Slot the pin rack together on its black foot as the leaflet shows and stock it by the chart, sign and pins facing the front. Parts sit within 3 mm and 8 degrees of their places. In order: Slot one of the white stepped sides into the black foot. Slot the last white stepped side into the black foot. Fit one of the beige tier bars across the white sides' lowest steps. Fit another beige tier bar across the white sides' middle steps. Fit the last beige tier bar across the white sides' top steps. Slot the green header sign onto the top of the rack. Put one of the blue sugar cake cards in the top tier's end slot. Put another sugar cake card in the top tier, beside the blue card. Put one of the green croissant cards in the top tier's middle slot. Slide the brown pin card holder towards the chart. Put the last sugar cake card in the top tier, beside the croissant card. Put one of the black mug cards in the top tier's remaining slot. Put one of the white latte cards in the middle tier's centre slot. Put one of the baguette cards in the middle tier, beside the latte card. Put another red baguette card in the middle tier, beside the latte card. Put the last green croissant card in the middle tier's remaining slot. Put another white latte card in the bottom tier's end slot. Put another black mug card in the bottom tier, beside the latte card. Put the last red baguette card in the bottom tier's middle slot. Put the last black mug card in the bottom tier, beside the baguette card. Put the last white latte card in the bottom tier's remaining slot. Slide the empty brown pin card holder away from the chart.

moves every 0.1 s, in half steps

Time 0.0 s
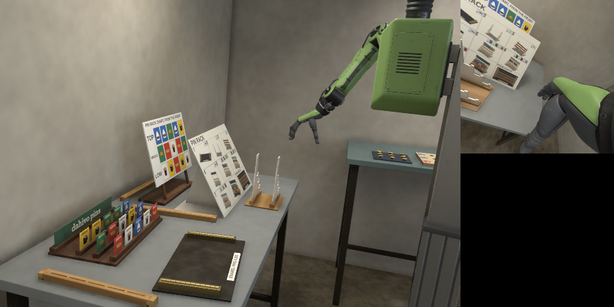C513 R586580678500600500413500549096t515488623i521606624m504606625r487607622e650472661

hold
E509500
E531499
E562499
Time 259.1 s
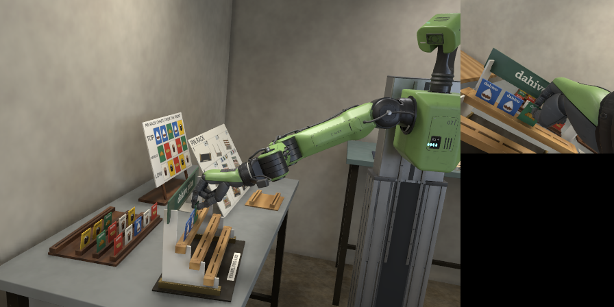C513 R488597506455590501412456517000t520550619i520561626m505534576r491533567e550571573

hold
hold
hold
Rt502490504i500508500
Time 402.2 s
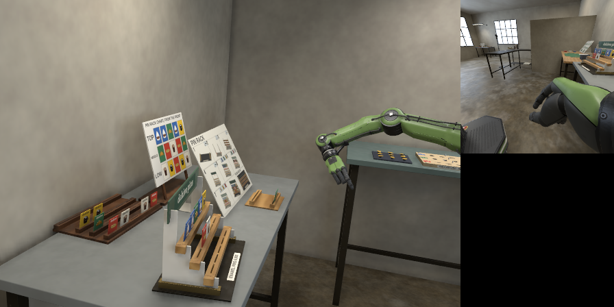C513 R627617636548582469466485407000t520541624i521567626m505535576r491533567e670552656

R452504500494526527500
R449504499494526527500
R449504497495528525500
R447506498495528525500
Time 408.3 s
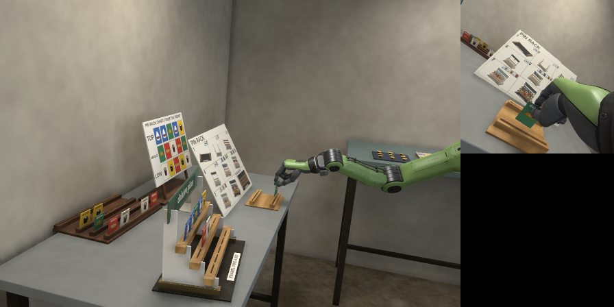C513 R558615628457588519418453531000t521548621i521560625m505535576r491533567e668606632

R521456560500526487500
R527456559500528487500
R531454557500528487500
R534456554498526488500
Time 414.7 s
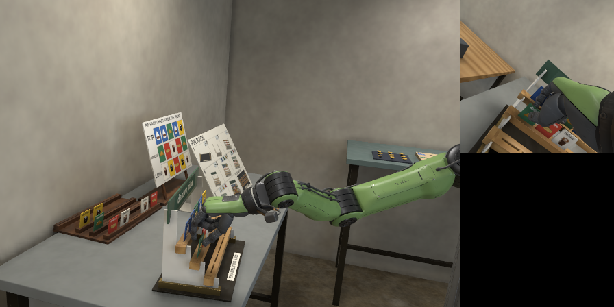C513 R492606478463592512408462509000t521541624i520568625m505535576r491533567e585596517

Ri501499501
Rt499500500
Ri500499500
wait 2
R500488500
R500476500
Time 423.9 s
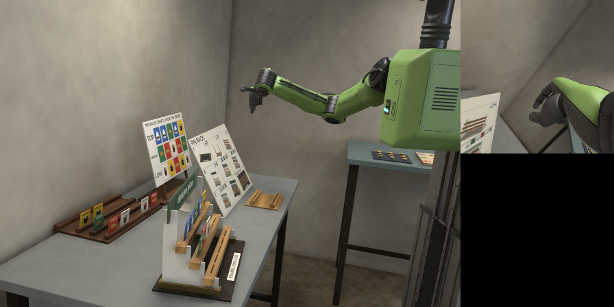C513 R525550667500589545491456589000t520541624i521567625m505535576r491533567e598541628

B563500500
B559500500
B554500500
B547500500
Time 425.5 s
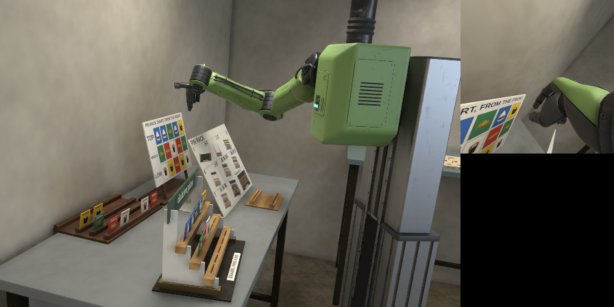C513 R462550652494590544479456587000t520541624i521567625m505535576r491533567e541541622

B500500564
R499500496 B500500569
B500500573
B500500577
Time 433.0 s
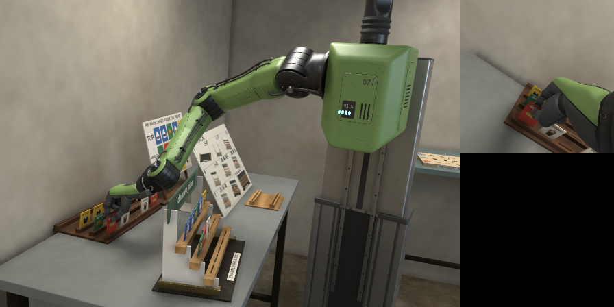C513 R422621535473596510410471532000t520548620i520560625m505535576r491533567e488536572

R500476500501498506500
R501470494499498506500
R501462464494498509500
R500454433490500508500
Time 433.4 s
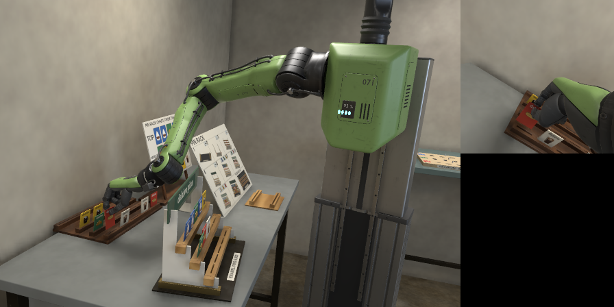C513 R422614529467594507411467531000t520549620i520560625m505535576r491533567e483528570

R500450419488502510500
R502448419486500508500
R504446419484498507500
R506444422482498507500
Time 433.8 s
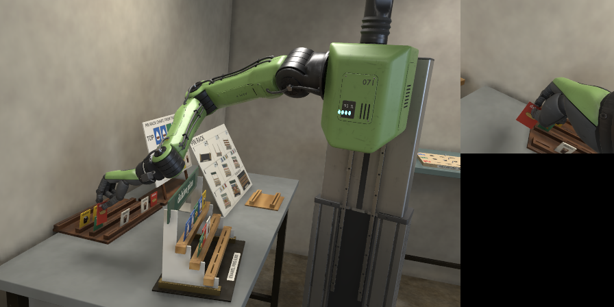C513 R423603511461592497413465535000t520549620i520560625m505535576r491533567e482532568

R510444423482498507500
R512442423481498505500
R516442426479496504500
R517442428479496504500
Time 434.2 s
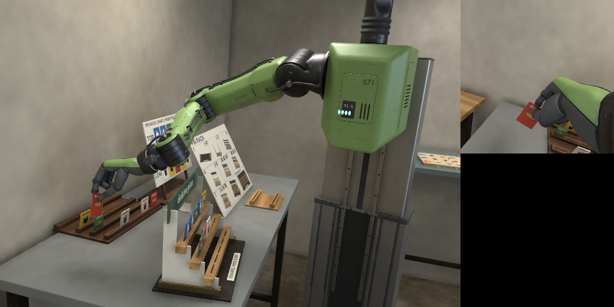C513 R426590494458589483414467538000t520549620i520560625m505535576r491533567e482538564

R521442429477496504500
R523442431477494502500
R519448440481494503500
R517458452484494501500
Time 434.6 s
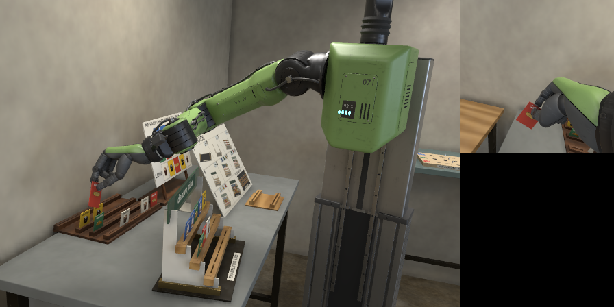C513 R430578480457585468413471540000t520549620i520560625m505535576r491533567e483545559

R509476473
R503492492496498501500
hold
hold
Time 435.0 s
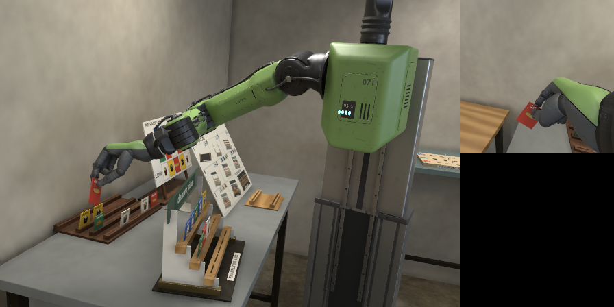C513 R431576477457583465413472540000t520549620i520560625m505535576r491533567e482546558

hold
B495500500
B487500499
B478500498
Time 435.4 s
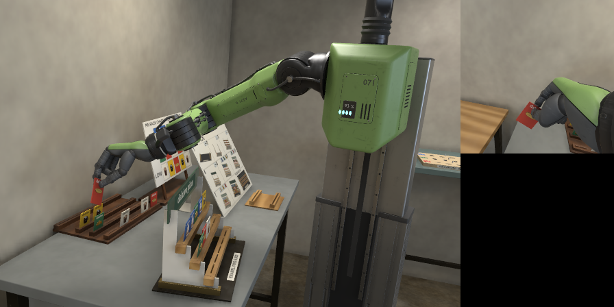C513 R432577480457583465413472540000t520549620i520560625m505535576r491533567e484546560

B469500497
B461500496
B454500496
B447500495
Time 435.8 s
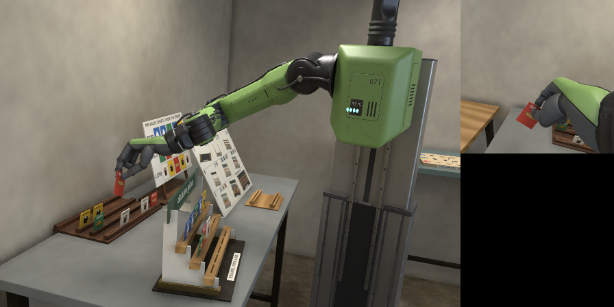C513 R442576497457583465413472541000t520549620i520560625m505535576r491533567e493546575

B441500494
B437500493
B434501493
B431501493
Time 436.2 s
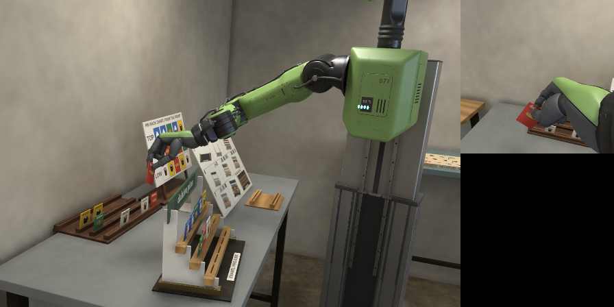C513 R456576525456583466414472543000t520549620i520560625m505535576r491533567e509546600

B430500495
B431500495
B433500493
B435501493
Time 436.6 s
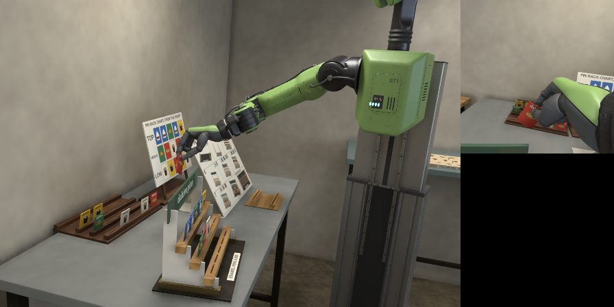C513 R473576552456583467415472544000t520549620i520560625m505535576r491533567e526546627

B439500494
B444500496
B450500496
R498502496 B457500495
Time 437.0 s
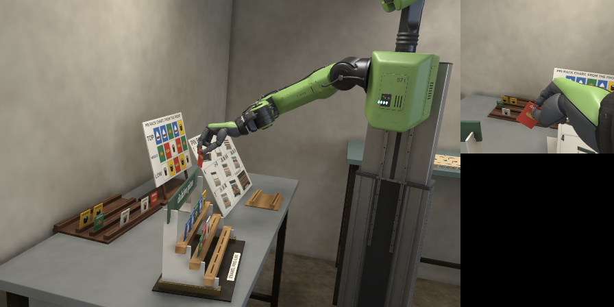C513 R486576574455583467415472545000t520549620i520560625m505535576r491533567e542546649

B465500497
B474500497
B483500498
B491500499
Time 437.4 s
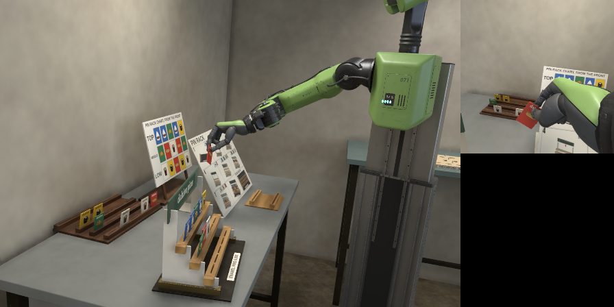C513 R492576583455583468416472546000t520549620i520560625m505535576r491533567e549546659

B497500505
B500500515
B501500528
B500500540
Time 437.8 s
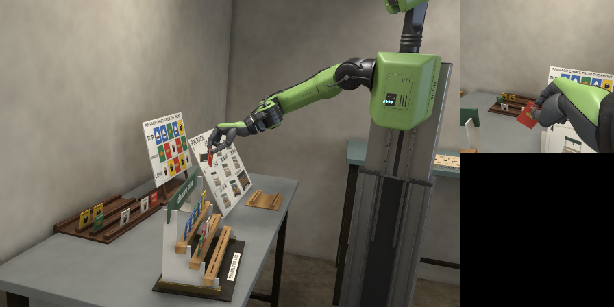C513 R493576574457583465413472541000t520549620i520560625m505535576r491533567e547546656

R501498496 B499500551
B499500560
B499500567
R501500498 B499500572
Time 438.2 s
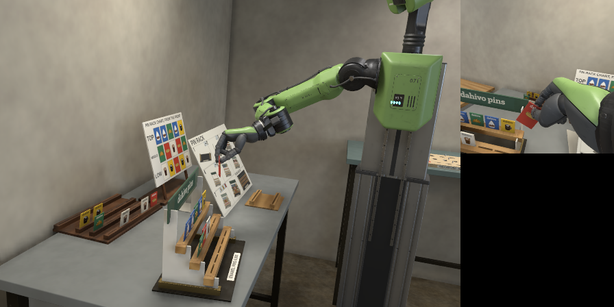C513 R502576545464583458407472524000t520549620i520560625m505535576r491533567e540547636

B499500576
R503500499 B499500577
B498500575
R502500501500500500500 B498500572
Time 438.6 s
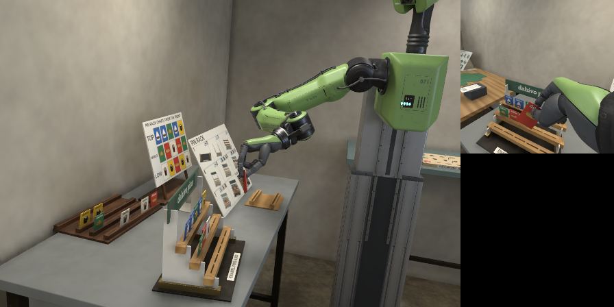C513 R520576512475583451404472502000t520549620i520560625m505535576r491533567e536547610

B499500566
B499500558
B499500549
B500500538
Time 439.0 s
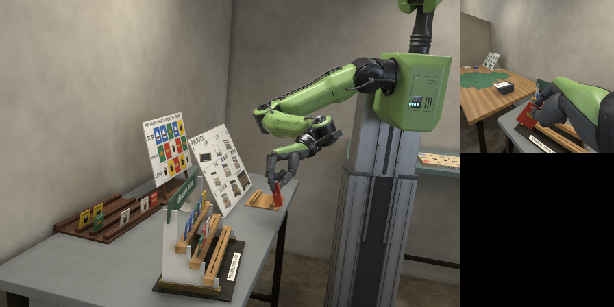C513 R537576491483583447405472486000t520549620i520560625m505535576r491533567e537547589

B500500526
R499500501 B500500513
R497500503
hold
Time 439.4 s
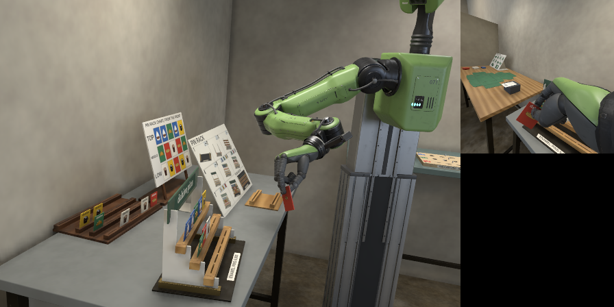C513 R541576487485583447405472483000t520549620i520560625m505535576r491533567e538546583

hold
hold
R497502500500502500500
R477514509506508503500
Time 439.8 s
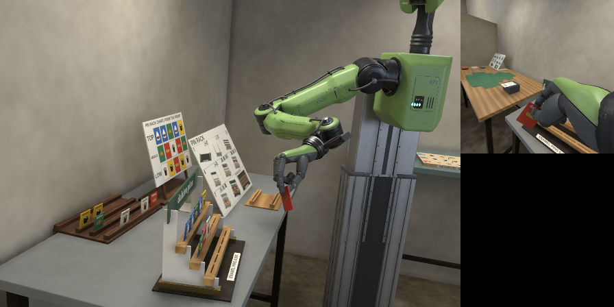C513 R540577488484584447405472484000t520549620i520560625m505535576r491533567e538546584

R455526517511514506500
R438536526516520507500
R427542534520526508500
R425542541523528508500
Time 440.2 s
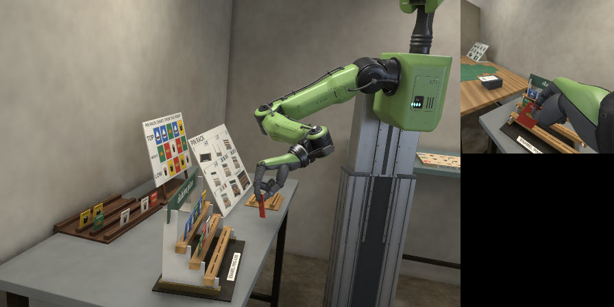C513 R525585495472588462405469496000t520549620i520560625m505535576r491533567e538547584

R427540548523528508500
R428538553523528508500
R429536557521526507500
R432534560521526507500
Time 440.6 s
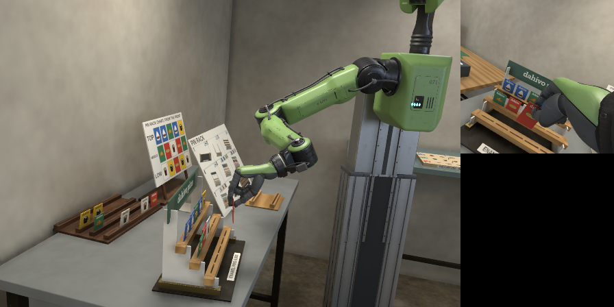C513 R509594507462591484408463509000t520549620i520560625m505535576r491533567e538548585

R435532560521526507500
R444532551516520504500
R456528538510512504500
R476516521504506501500
